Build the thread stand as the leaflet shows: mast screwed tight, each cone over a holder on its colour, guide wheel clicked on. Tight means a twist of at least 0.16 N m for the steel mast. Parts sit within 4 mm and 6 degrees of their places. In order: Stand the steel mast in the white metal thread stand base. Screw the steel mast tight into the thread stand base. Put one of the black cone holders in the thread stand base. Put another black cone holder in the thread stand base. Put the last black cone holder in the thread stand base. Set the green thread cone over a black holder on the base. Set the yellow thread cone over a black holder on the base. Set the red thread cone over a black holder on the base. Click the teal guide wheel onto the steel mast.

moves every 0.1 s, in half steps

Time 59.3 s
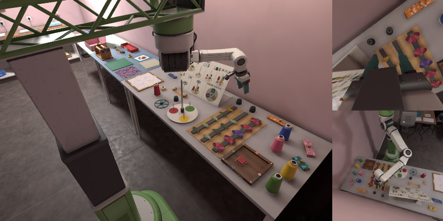C537 R618665508531595508527499404057e517602508

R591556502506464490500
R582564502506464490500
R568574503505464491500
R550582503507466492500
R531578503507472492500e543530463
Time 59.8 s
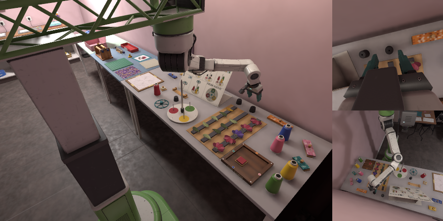C537 R637684508532592522557500418057e538611498

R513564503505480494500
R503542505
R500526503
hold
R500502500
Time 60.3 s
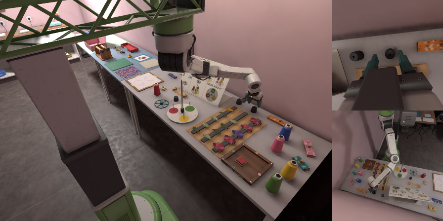C537 R639694509533591527564500423057e541615494

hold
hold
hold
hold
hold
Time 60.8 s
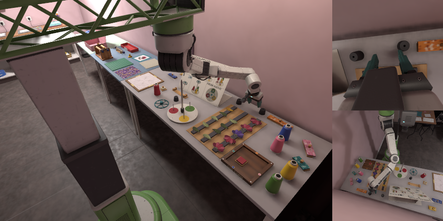C537 R639694509533591527564500423057e541615494

R525500487
R552504473
R564516465
R555528470500498500500
R533542483
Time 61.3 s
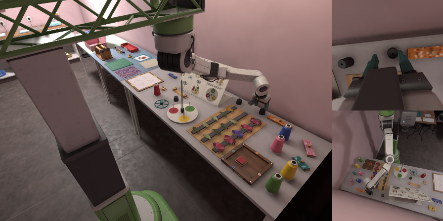C537 R651698503532591527564500423057e554614486

R512550495
R500540500
R498524499
hold
hold
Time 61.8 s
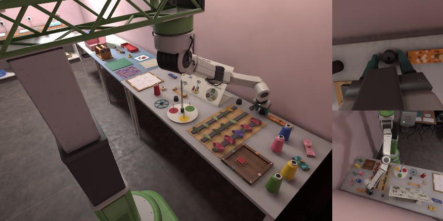C537 R652707502532591527564500423057e558617480

hold
R500500500
hold
hold
R500500500500500500473
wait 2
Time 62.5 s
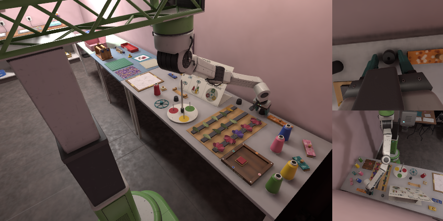C537 R652707502532591527564500423057e559617479

hold
hold
R500500500
hold
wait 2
R500474500500500500490e493486518
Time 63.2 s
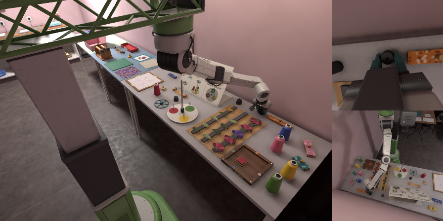C537 R652707502532591527564500423037e559617479

R500444500500498500500
R496416502500492500500
R490404502499486502500
R480396504499484502500e472462547
R468396507500482500500e467460551
